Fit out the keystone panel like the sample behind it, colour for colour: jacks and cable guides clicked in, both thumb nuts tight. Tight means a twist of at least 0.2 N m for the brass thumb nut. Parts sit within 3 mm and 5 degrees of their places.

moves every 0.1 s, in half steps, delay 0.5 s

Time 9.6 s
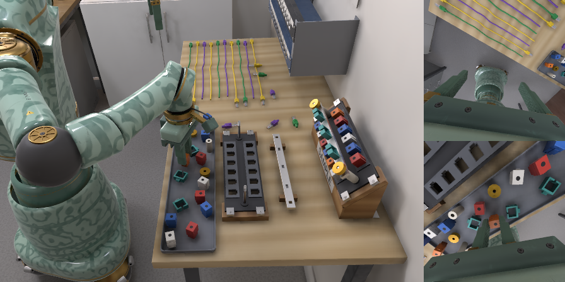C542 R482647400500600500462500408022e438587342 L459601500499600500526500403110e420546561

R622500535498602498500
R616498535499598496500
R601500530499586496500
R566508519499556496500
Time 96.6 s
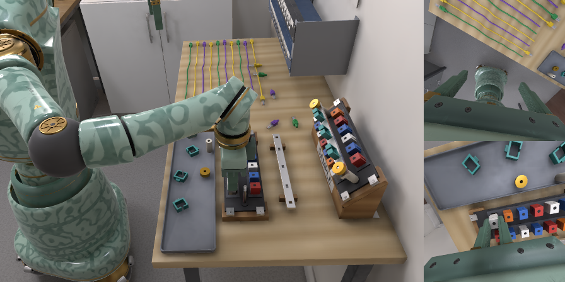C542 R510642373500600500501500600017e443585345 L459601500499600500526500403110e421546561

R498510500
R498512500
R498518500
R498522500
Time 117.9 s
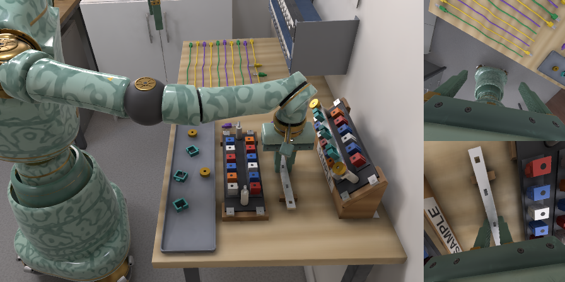C542 R541652392500600500400500502017e469593384 L459601500499600500526500403110e421546561

R405444501e445470414
R415468501e451482436
R445486501
R474498500
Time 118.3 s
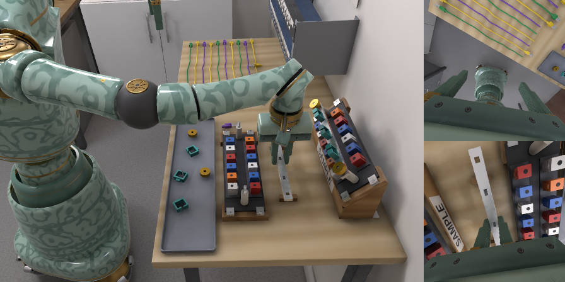C542 R538643392501600500400501502017e467589376 L459601500499600500526500403110e421546561

R492506501
R498512500
R500512500
R498508500
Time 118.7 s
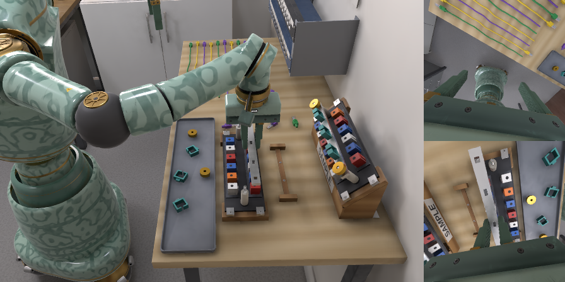C542 R520631392502600500400502502017e455583358 L459601500499600500526500403110e421546561

hold
hold
hold
R500502502
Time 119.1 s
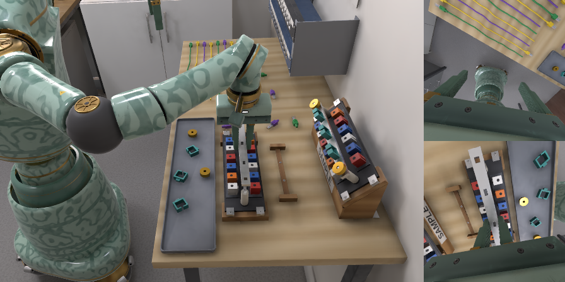C542 R516632392500600500400500502017e454584356 L459601500499600500526500403110e421546561

R500508502
R498510500
R498506500
R498504500
R498504500
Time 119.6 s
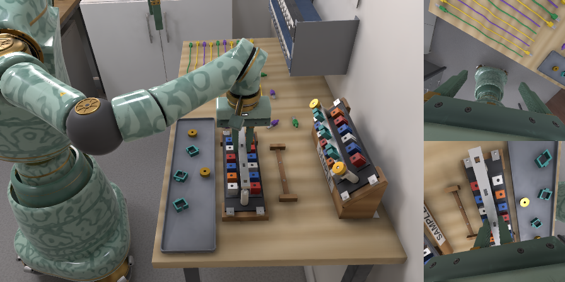C542 R516634392500600500400500502017e454584356 L459601500499600500526500403110e421546561

hold
hold
hold
R500504500
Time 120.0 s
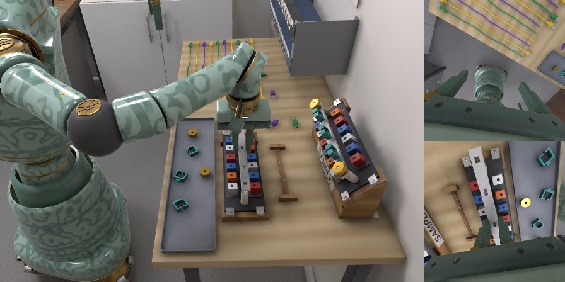C542 R516635392500600500400500502017e454585356 L459601500499600500526500403110e421546561

R500510502
R498510502
R498508500
R498508500
R500508500
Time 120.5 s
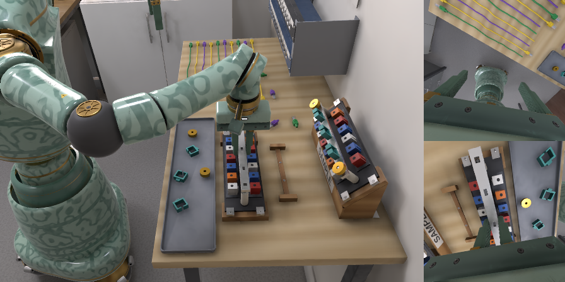C542 R516636392500600500400500502017e454585356 L459601500499600500526500403110e421546561

R500506500
R498506500
hold
hold
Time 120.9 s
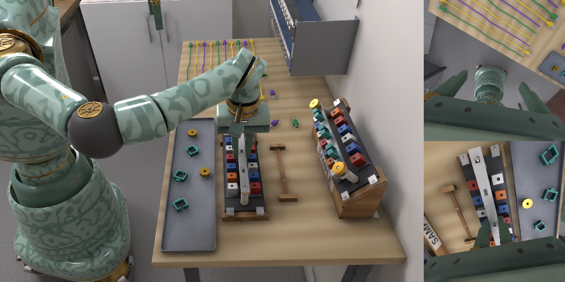C542 R516639392500600500400500502017e454586356 L459601500499600500526500403110e421546561

R500500500
hold
hold
R498500500500500500510
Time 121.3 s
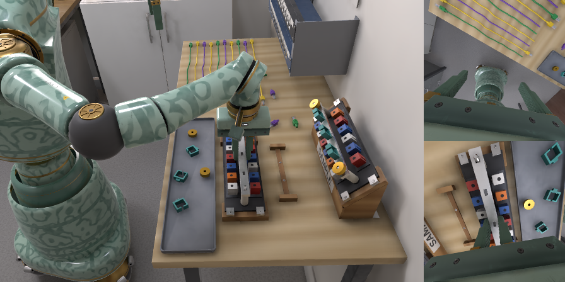C542 R516640392500600500400500502017e454587356 L459601500499600500526500403110e421546561

R498500500500500500507
hold
hold
hold
R500496500
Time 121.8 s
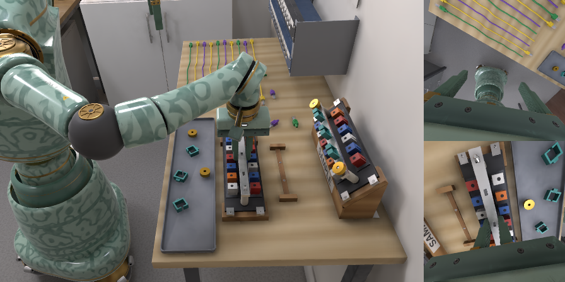C542 R516640392500600500400500502018e454587356 L459601500499600500526500403110e421546561

R500494500
R500486500
R498476502500498500500
R493464507500492500500
R483460518500482500500
R463472543500454500500
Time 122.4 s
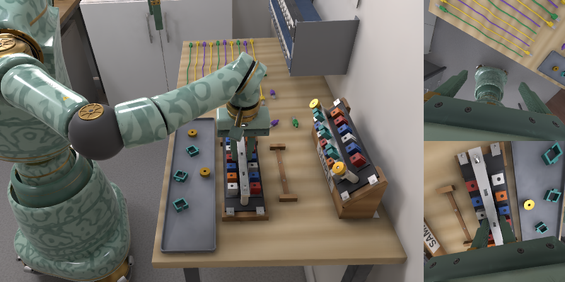C542 R516640392500600500400500502024e454587356 L459601500499600500526500403110e421546561

R441488568500424500510
R428500582500408500500
R423508587500402500500
R423524591500398502500
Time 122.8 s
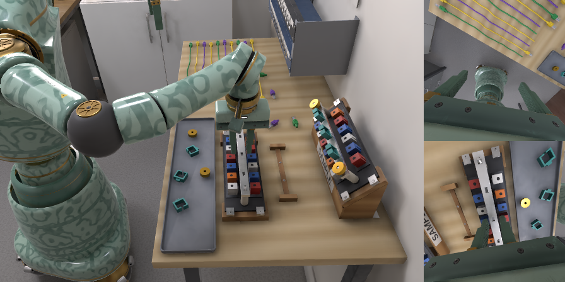C542 R515635393500600500400500497024e454585356 L459601500499600500526500403110e421546561

R423542589500400502500
R433554578502414502500
R446554560502432500500
R468540535502460500500
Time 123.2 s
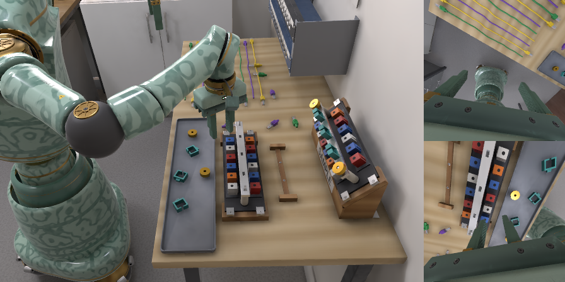C542 R503633408501600500417501444034e453585355 L459601500499600500526500403110e421546561

R486522514502484500500
R495508503
hold
hold
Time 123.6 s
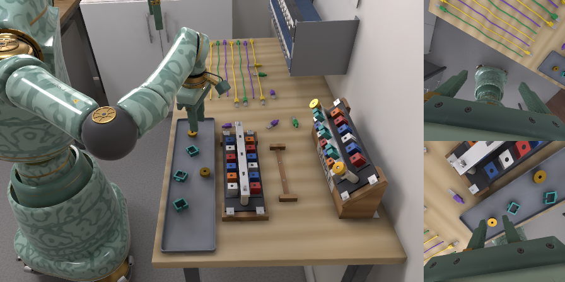C542 R488642425501600500470500405034e457592360 L459601500499600500526500403110e421546561

R500504500
R500510498500502502500
R500518498
R498524500
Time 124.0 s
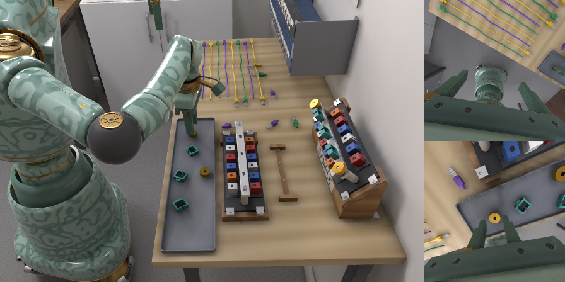C542 R485646429501600501482501402034e457596361 L459601500499600500526500403110e421546561

R498522502
R500514500
hold
R498500500
R498498500500500500466
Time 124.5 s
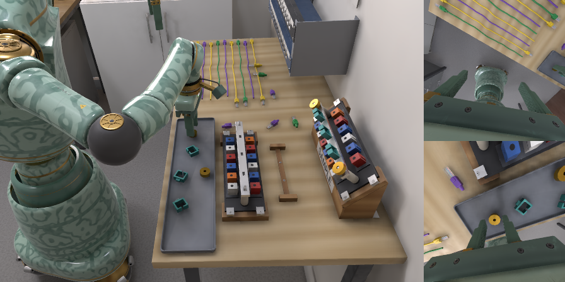C542 R486649428500600501482501402034e457597362 L459601500499600500526500403110e421546561

hold
R500500500
hold
hold
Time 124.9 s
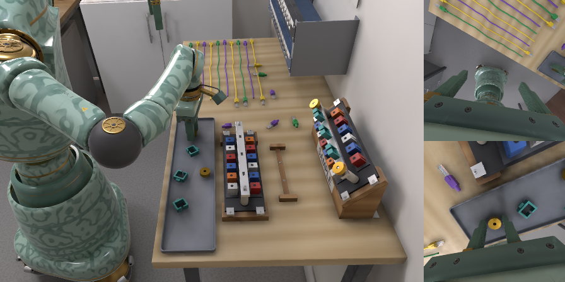C542 R486652428500600501481501402034e457599362 L459601500499600500526500403110e421546561

hold
R498488500
R502472498500496500500
R523442494500480500500
R551416486500462500500
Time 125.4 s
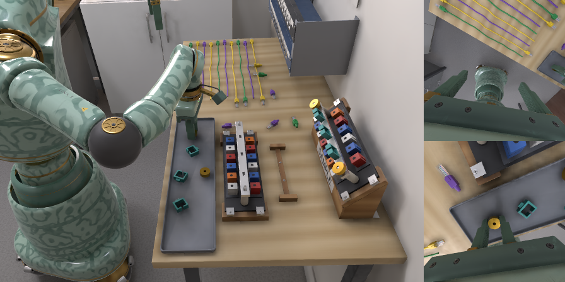C542 R486652428500600501481501402023e457599362 L459601500499600500526500403110e421546561

R585408477500438500500
R608418469498420498500
R611446467498416498500
R598472471500426498500
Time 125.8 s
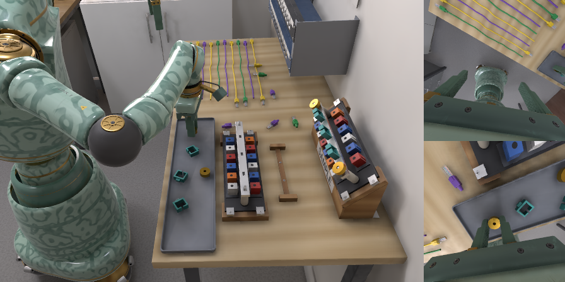C542 R486648428500600501485501401023e457597362 L459601500499600500526500403110e421546561

R562492481500452498500
R528502492498478498500
R507510497
R500516498
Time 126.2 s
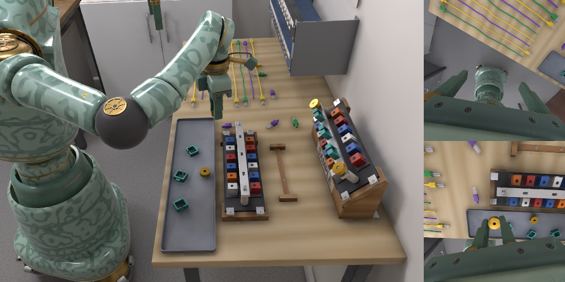C542 R505630423500600501533501406023e461591366 L459601500499600500526500403110e421546561

R500514500
R500508500
R498504500
hold
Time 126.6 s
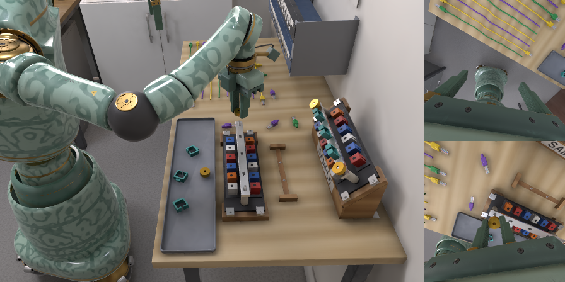C542 R517629419500600500560500420023e464592372 L459601500499600500525500403110e421546561

hold
hold
R498502500
R496506499
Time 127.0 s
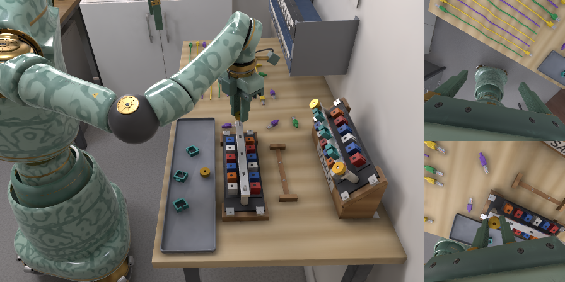C542 R517632419500600500559500420023e464594373 L459601500499600500526500403110e421546561

R496508499502500500500
R498506500
R500506500
R500510500
R498510502
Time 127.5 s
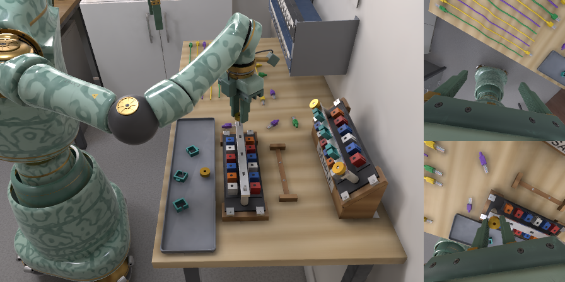C542 R517632419500600500559500420023e464594372 L459601500499600500526500403110e421546561

R498508502
hold
R498504500
hold
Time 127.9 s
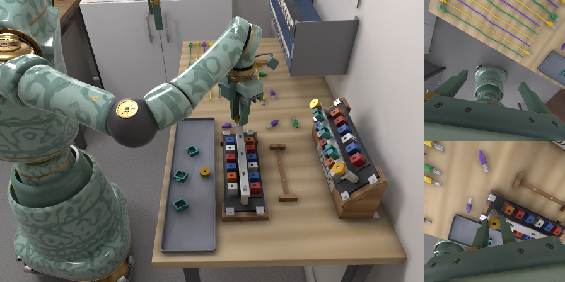C542 R517634419500600501559501420023e464596372 L459601500499600500526500403110e421546561

hold
R498502500500524500500
R498502500500552500500
R498502500500578500500
R498502500500596500500
R498502500500606500500
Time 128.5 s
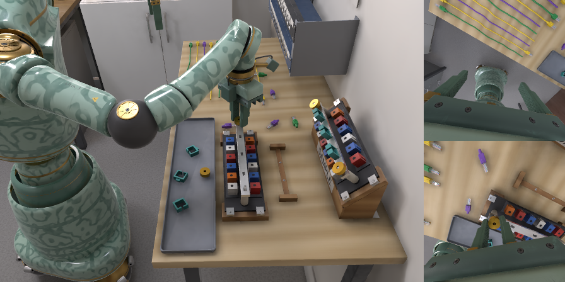C542 R517635419500600501559501419023e464596372 L459601500499600500526500403110e421546561

R498502500500608500500
R498502500500608500500
R498502500500608500500
R498502500498608500500
